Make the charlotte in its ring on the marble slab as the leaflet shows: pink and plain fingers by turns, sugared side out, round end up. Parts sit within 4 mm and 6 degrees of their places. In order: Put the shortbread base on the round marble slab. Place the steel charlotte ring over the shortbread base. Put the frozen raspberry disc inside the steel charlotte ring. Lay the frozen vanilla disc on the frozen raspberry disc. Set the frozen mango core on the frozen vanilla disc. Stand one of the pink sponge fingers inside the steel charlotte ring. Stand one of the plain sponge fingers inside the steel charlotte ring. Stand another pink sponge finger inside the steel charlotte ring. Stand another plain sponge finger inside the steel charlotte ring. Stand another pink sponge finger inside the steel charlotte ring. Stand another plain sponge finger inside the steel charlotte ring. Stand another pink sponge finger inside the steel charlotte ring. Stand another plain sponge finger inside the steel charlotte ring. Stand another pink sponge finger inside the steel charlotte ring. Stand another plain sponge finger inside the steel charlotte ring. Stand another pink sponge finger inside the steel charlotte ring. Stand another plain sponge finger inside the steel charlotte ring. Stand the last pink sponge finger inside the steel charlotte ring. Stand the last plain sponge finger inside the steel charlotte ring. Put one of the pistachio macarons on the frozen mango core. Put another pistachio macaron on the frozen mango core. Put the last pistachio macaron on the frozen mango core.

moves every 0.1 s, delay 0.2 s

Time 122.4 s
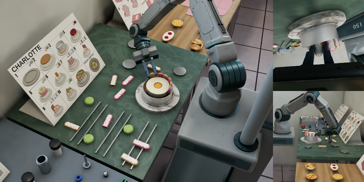C547 R518745501526540412596480520022e557655537

R500500500500500500504
hold
hold
hold
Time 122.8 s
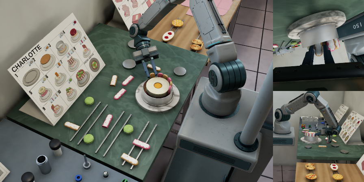C547 R518745501526540412596480520026e557655537

hold
hold
R500498500
R501495500
R501493500
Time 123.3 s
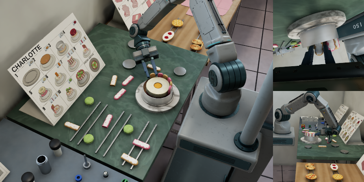C547 R518745501526540412596480520026e557655537

R501493501
R502494501
R503495501
R504495500
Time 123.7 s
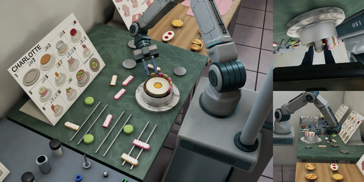C547 R518743501526540412596480520026e558653536

R504493500
R502486500
R498480497501501501500
R488486488505504503500
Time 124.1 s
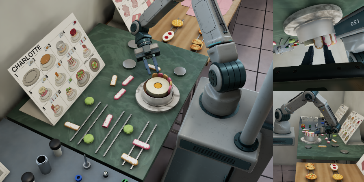C547 R520741501526540412596480520026e559651535

R477498477509507505505
R465508467513510506500
R458514461516512507500
R455518458518513507500
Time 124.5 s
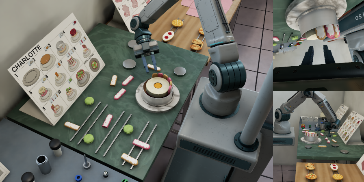C547 R515736497520546414598483514031e560645530

R454520457519513506500
R454521458520513505500
R455521458521513504500
R457521460520513502500
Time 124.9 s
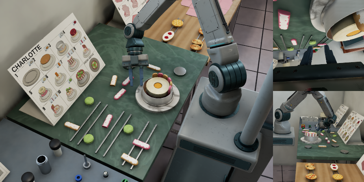C547 R497743481502567425599490494031e554638521

R459520462518512501500
R464519468516510500500
R471516473514508499500
R479513481510506499500
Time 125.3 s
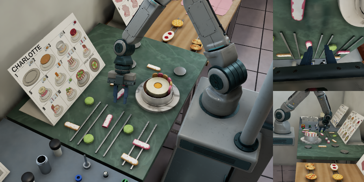C547 R480751465489584447597497476031e540634506

R487510487506504499500
R494506495503502500500
hold
R500501500
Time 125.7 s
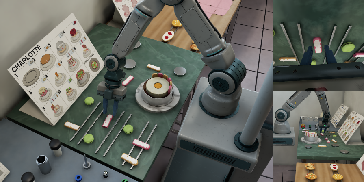C547 R470757456487591461594500467031e529633492

hold
R500501500
R500506500
R500512500
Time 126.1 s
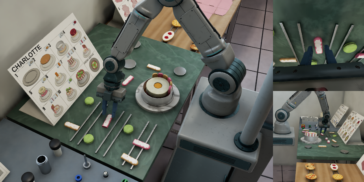C547 R469758456486592462594500467031e528634491

R500514500
R500510500
R500505500
R500502500
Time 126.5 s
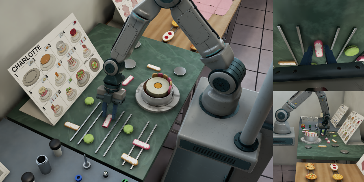C547 R469762456486591462594500467031e526636492

hold
R501500500500500500491
hold
hold
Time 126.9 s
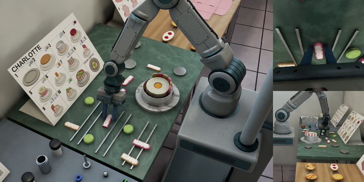C547 R469763456486591462594500467031e525637492

hold
hold
R500493501500500499500
R501486502499502498500
R506482506497508492500
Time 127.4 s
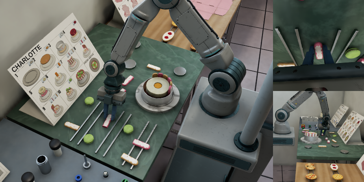C547 R470763456486591462594500467022e525637493

R513484512494515485500e509490494
R518483518492522478500e508492494
R521482520492526473500e506494497
R524480524493529468500
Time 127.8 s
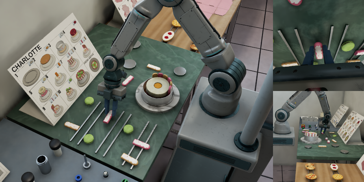C547 R472757458492591459590489457022e529633491

R526480526495531464500
R527480527497531461500
R527480526499530460500
R527480527502528459500
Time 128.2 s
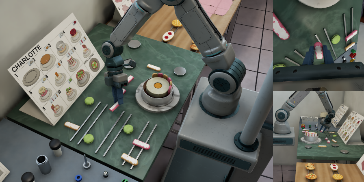C547 R480750466508586451560456433022e531631490

R527480527504527459500
R527481527507525458500
R527481527509524457500
R527482528512521456500
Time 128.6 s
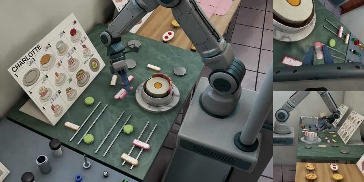C547 R493741478534573441489440421022e528633490

R527482528514519456500
R525485526515516459500
R521488523514513464500
R516494518512509472500
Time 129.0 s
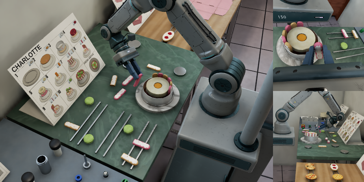C547 R504733489554555436437476426022e523638491

R512499512508505480500
R506501506505502490500
hold
hold
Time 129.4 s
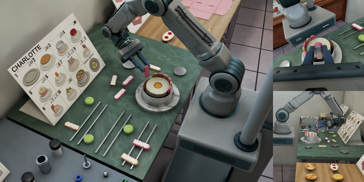C547 R511730497565541436425517436022e519643492

hold
R501505500499501500500
R502510500499502499500
R503516500500503499500
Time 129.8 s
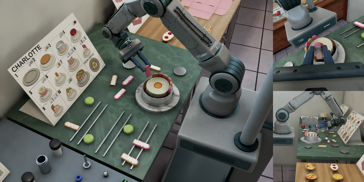C547 R512730497565540436426520436022e518644492

R502518500500503500500
R501516500
R500514501
R500516501500501500500
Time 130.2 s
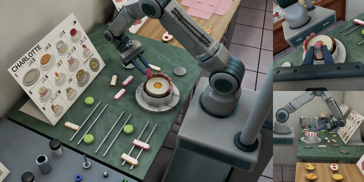C547 R512736497564539433423520439022e516647494

R500518501
R501516500500501500500
R501510499
R501505499
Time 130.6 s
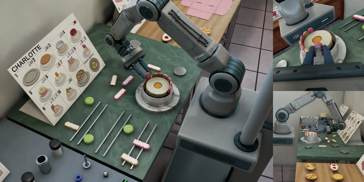C547 R513742498563539432423520440022e514651497

hold
hold
hold
R500500500500501500504
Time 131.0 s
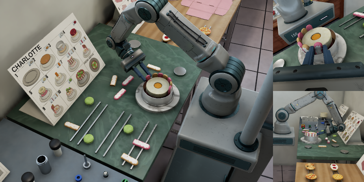C547 R513745497562539432422520440022e513653497

hold
hold
hold
hold
hold
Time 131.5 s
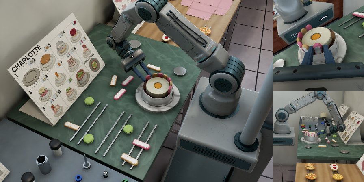C547 R513745497562539432422520441026e513653497

R500497500
R500495500
R501493501500499500500
R502494501
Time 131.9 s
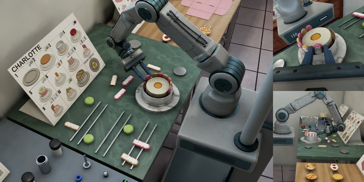C547 R513744497562539432422520441026e513653497

R502494501
R503495502
R503494503
R502491503
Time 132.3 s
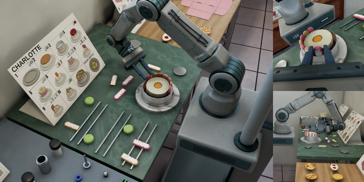C547 R513742498562539432422520440026e514651497

R500485501498499503500
R498481500496498507500
R493488501491495517500
R488500502486491528505
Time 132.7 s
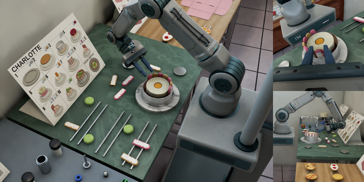C547 R514737499562540432422517439026e516648497

R482508504482487537500
R480510505481484542500e513495514
R478511505482482544500
R476512505484481544500
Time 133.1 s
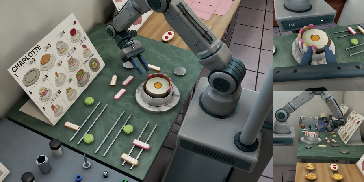C547 R508737500553550431434473430031e522644500

R475513507486479544500
R475513508488478544500
R475513509490477543500
R474513510492476543500
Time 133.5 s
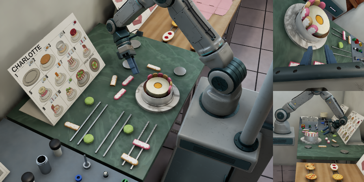C547 R499743502537563432486431429031e527643506

R473513511494475543500
R473514512497474543500
R473514513500473542500
R473515514502472541500
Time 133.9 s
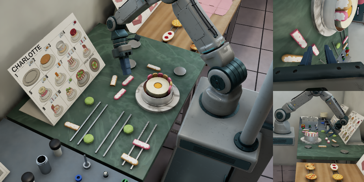C547 R488748507518573434551436442031e533644513

R474514515503474538500
R477513514504476533500
R483511512505482525500
R488509508504487517500
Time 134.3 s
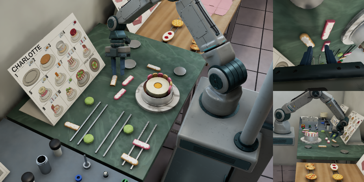C547 R478754513499580440593478469031e538648521

R494506504503493509500
hold
hold
hold
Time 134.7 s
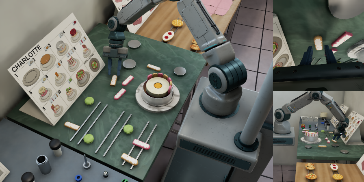C547 R473757516491582444599500485031e540651525

R501506500
R500513500
R500514499
R500511500
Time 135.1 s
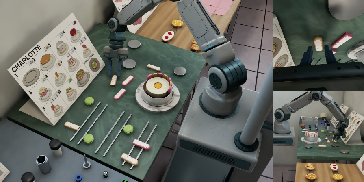C547 R474759516491582444599500485031e540651525

hold
hold
R500500500
R500500500499501500490
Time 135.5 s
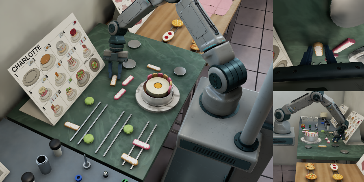C547 R474763515492582444599500485031e539654527

hold
R500500500500500500500
hold
hold
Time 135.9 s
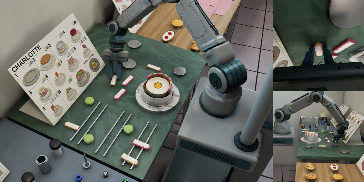C547 R474763516491582443599500484023e539654527

hold
R501493500
R502486498500501498500
R506483493500505490500
R512484486500509482500
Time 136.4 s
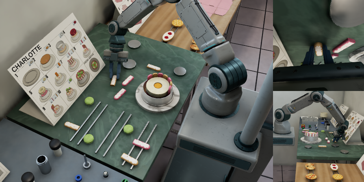C547 R474762515491582444599500484022e539654527

R517484481501513474500
R521483479502516469500
R524482479506519465500
R526481480509521462500
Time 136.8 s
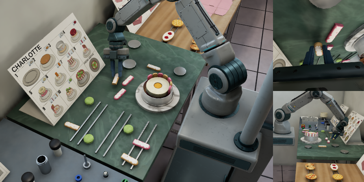C547 R478755511503583444594478473022e537647520

R526480481513522461500
R526480483516522462500
R525481485520521463500
R525481487523521464500
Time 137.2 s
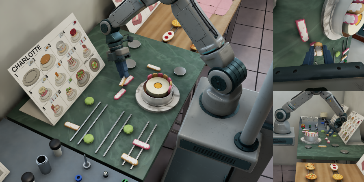C547 R488747502529580448561442445022e530641506

R523482489526521466500
R522482490528521468500
R520483491531521470500
R519483492532519471500
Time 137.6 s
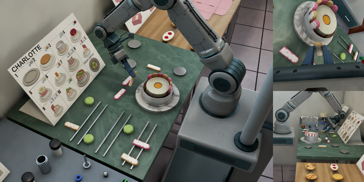C547 R498739497555573459509446416022e525637493

R517485493532517475500
R514488494529515479500e491501473
R510492495523511485500
R507496496516507489500
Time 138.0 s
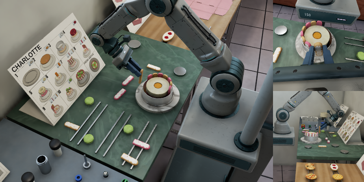C547 R505733493573562472471491405022e521636481

R503498499509504494500
hold
R500500500
hold
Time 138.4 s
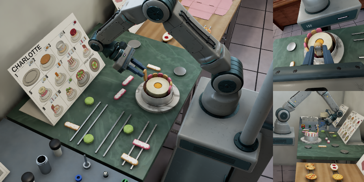C547 R508730492580556477460520410022e518637475

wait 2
R500505501499501501500
R501510502498502501500
R502515502499503500500
R502518501500503500500
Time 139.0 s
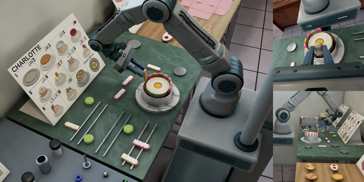C547 R508731492579556477460520411022e518637475

R501517501500503500500
R499514501
R499515502500501500500
R500518501500501500500
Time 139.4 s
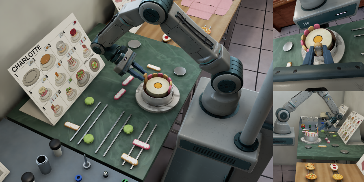C547 R509737492578556473456519412022e515641477

R501517500
R501513500
hold
hold
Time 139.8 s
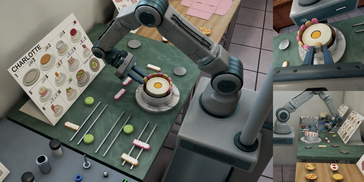C547 R509744493578556472455519413022e512645479

R500500500
hold
R500500500500501500504
hold
hold
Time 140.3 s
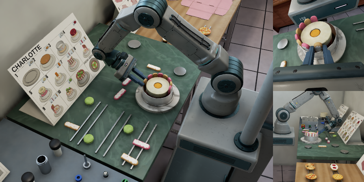C547 R509746493578556472455519413022e511646479

hold
hold
hold
R500498501
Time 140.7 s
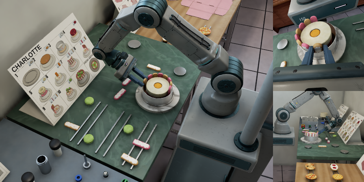C547 R509746493578556471454519413026e511646479

R500495501500499500500
R501494502
R501494502
R502495503
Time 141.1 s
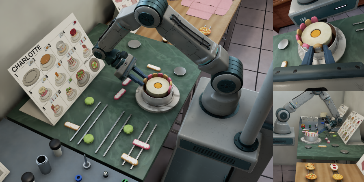C547 R509744493578556472455519413026e512645479

R502496504
R502494503
R501490503
R500484502500498501500
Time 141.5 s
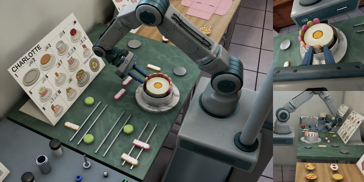C547 R510743494578556472455519413026e513644479

R499481502500496501500
R495489504499488502500
R490502508498479503505
R484512511496470504500
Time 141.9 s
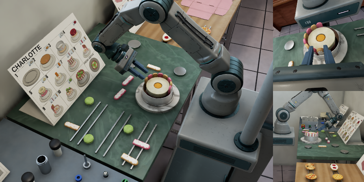C547 R509736495578557475458518411026e516640478

R481516513495464505500
R479519515495460505500
R477521515494458505500
R476522515494458504500
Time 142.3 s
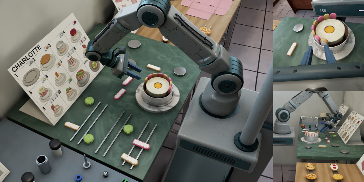C547 R503741500579561506499511401031e514642474

R475522514493458503500
R476521512493461502500
R479520510494465502500
R484517508496474501500
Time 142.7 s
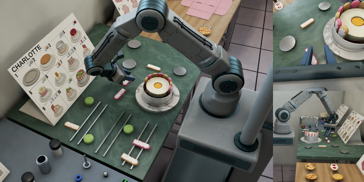C547 R493750506561567542554503416031e512643469

R489513505497482501500
R494507502498491500500
R498502501
hold
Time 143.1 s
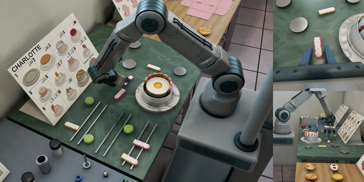C547 R487756509544570556579500439031e511643467

hold
R501506500
R501512500
R500514500
R499511500501499501500
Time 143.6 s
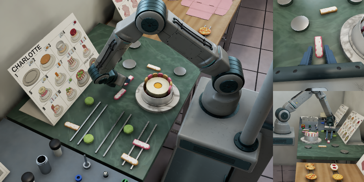C547 R487757509543570556579499439031e511644467

hold
R501502500500500500500
R501500501
R500500501500500500491
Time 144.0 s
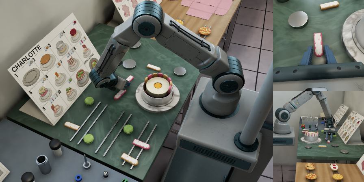C547 R487762509543570557580501440031e509646467

hold
hold
hold
hold
